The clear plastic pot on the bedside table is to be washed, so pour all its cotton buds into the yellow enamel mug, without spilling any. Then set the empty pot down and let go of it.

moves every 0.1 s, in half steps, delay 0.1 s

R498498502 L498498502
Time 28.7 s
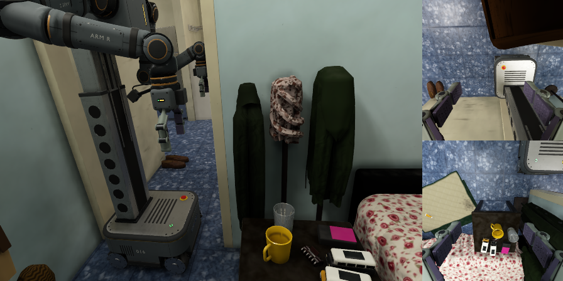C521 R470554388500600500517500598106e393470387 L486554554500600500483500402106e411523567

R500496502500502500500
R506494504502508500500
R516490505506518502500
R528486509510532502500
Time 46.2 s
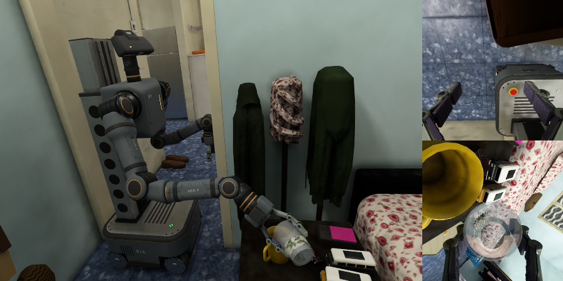C521 R545628370569551448564423509065e428605423 L486647554500600500483500402106e411617567

R497492518460500489500
R497492516462500491500
R497492514466500491500
R497492514468500493500
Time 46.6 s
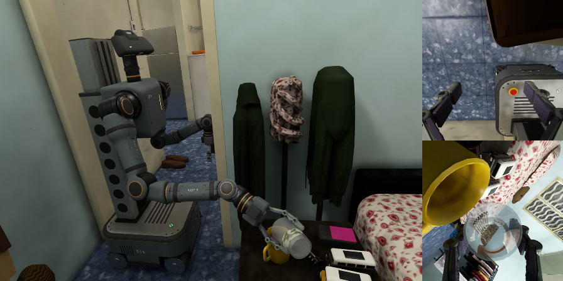C521 R544628373571532437559425529065e425609429 L486647554500600500483500402106e411617567

R496490512468500493500
R496492512468500493500
R496492512470500493500
R497492514470500493500
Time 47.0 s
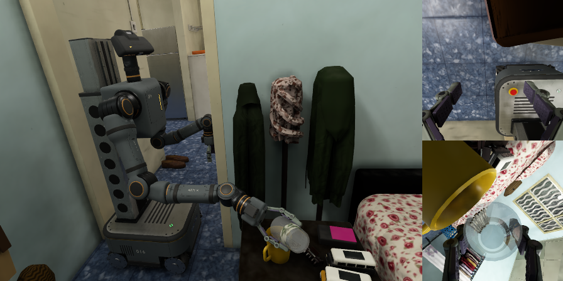C521 R544627375572518433556428541065e424611433 L486647554500600500483500402106e411617567

R497492514470500493500
R497492514470500493500
R497492514470500493500
R497494514470500493500
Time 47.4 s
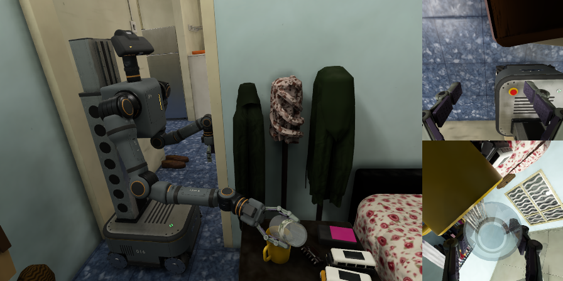C521 R543626377572504431554434552065e424612436 L486647554500600500483500402106e411617567

R496494512472500493500
R496494510476498495500
R498496510482498497500
hold
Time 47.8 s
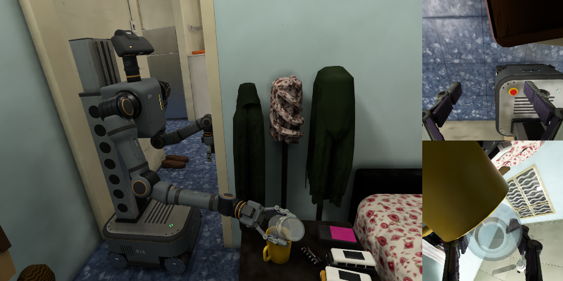C521 R543625379573492432551440562065e425613438 L486647554500600500483500402106e411617567

hold
hold
hold
hold
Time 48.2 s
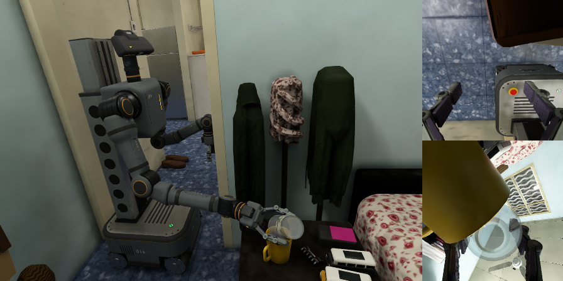C521 R543625379573489432551442564065e425613439 L486647554500600500483500402106e411617567

R498496496502502500500
R496494490506502502500
R493490484514502501500
R491488480522504505500
R491486480530504505500
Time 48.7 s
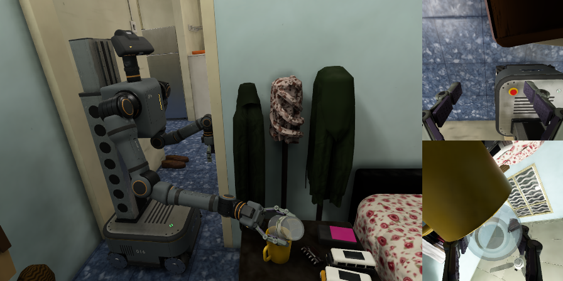C521 R542625378572492431552441562065e425613438 L486647554500600500483500402106e411617567

R493486482536506507500
R496486488540506507500
R496484496544506508500
R498482504552506508500
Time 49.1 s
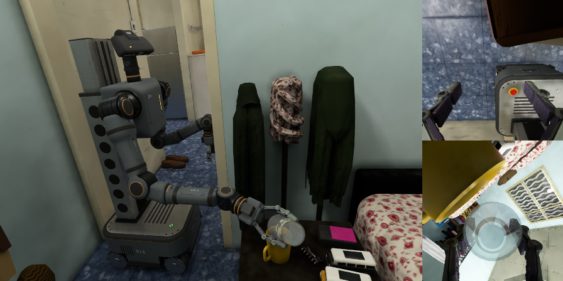C521 R541623375570506429556433549065e423612435 L486647554500600500483500402106e411617567

R500482510558506510500
R505482520566508510500
R509482528570508509500
R511482538574508509500
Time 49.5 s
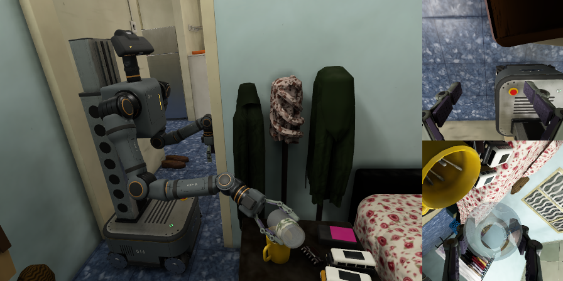C521 R541621375566530431561424525065e424611432 L486647554500600500483500402106e411617567

R512482544576508509500
R512484548578508509500
R514486552580508507500
R514488556580510505500
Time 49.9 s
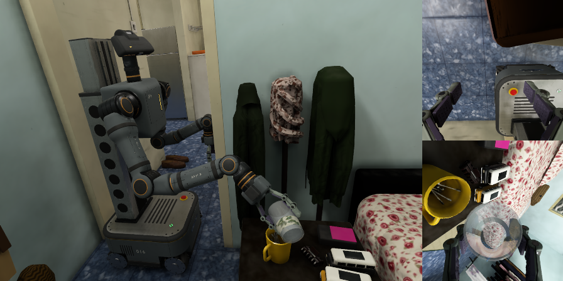C521 R543619381561559447565424491065e431606427 L486647554500600500483500402106e411617567

R514490558580510503500
R514494560580510503500
R516498557580510501500
R516504557580510501500
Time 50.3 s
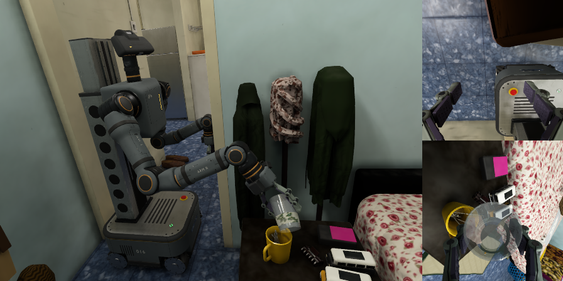C521 R545618389557576470566435461065e438601423 L486647554500600500483500402106e411617567

R516508557580512499500
R516514559580512499500
R516522561580512497500
R518540565580512495500
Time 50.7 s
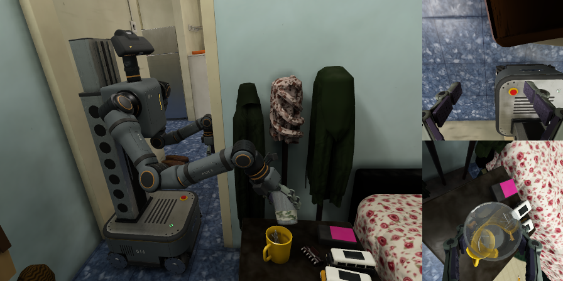C521 R548618398556583501563458435065e442596419 L486647554500600500483500402106e411617567

R520558567576512495500
R518578559560510496500
R516590549542508496500
R509590536524506497500
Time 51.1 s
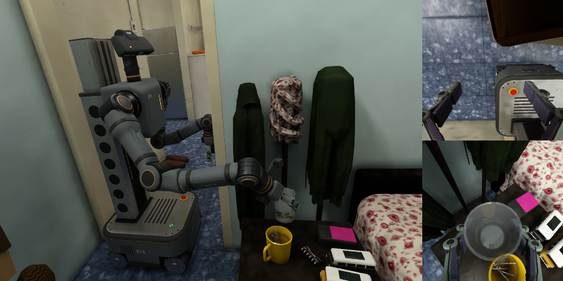C521 R551627410558574535559492420065e443595419 L486647554500600500483500402106e411617567

R505582522
R502570512
R500558506
R500542504
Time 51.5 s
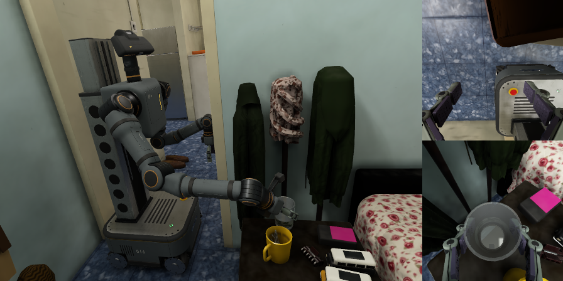C521 R553640414559569541557500418065e444597423 L486647554500600500483500402106e411617567

R498528502
hold
hold
hold
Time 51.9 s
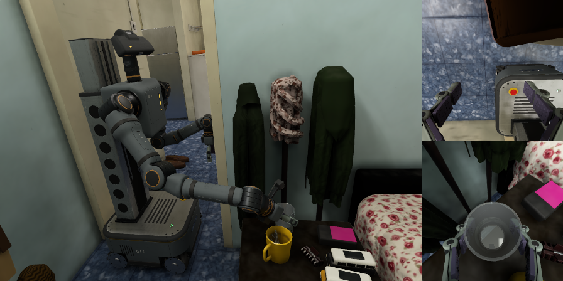C521 R553646414560569541557499418065e445597424 L486647554500600500483500402106e411617567

hold
R498498502500500500540
hold
hold
R500498500
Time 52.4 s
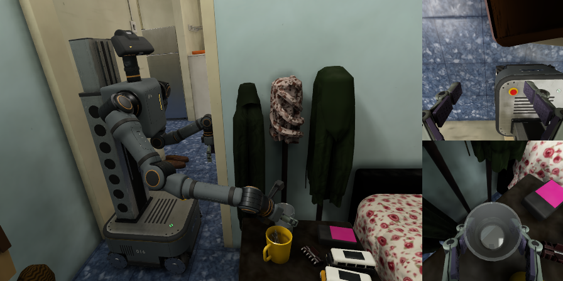C521 R553646414560569541557499418066e445597424 L486647554500600500483500402106e411617567

hold
hold
hold
hold
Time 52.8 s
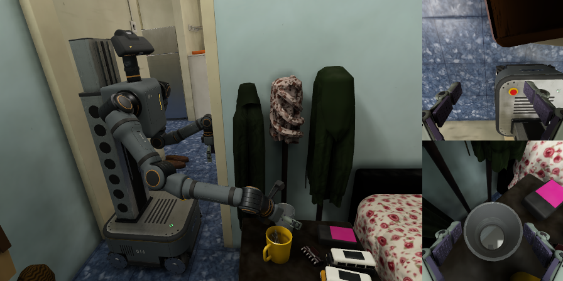C521 R553646414560569541557500418106e445597424 L486647554500600500483500402106e411617567

R498496500
R492492496
R482486491498500502500
R467472481494500508500
R453456472491498514500
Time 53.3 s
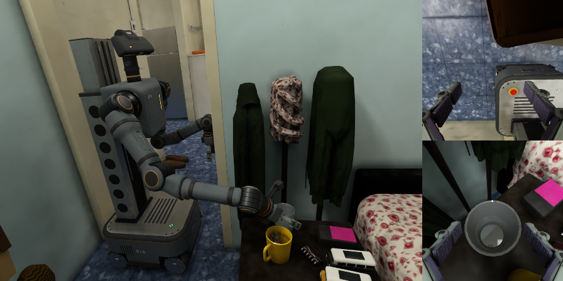C521 R551645413559570540557499418106e444597424 L486647554500600500483500402106e411617567

R443438460489498518500
R434422454489498520500
R432414454489498518500
R434414456491498514500
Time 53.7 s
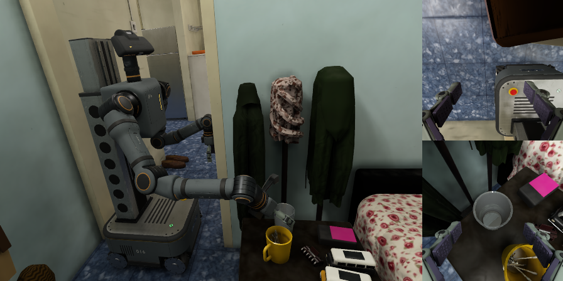C521 R543636407552577536557500418106e439598419 L486647554500600500483500402106e411617567

R447428466
R461446475
R478466487500500504500
R488482494
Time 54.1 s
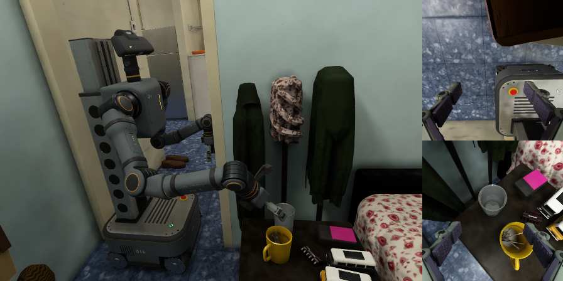C521 R535625402549581534558499418106e433595411 L486647554500600500483500402106e411617567

hold
hold
hold
hold
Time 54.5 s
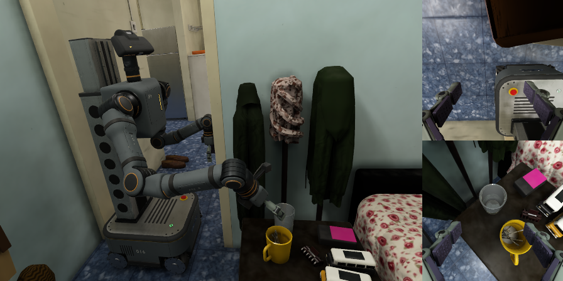C521 R534624401548581534557501418106e432594410 L486647554500600500483500402106e411617567

hold
hold
hold
hold
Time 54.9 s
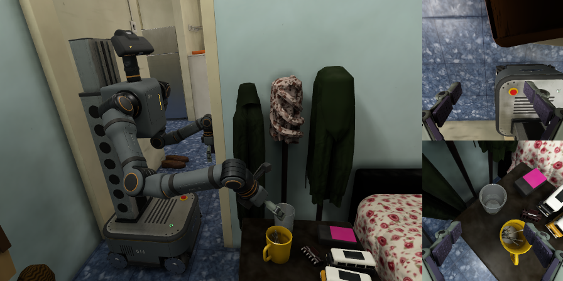C521 R534624401548581534557501418106e432594410 L486647554500600500483500402106e411617567

hold
hold
hold
hold
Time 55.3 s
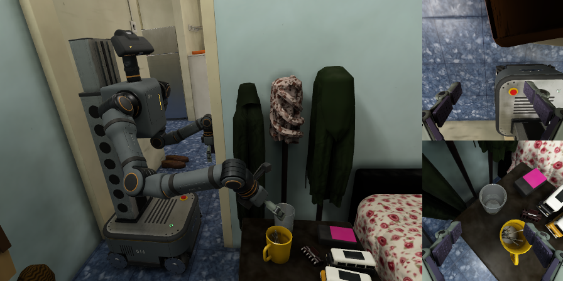C521 R534624401548581534557501418106e432594410 L486647554500600500483500402106e411617567

done
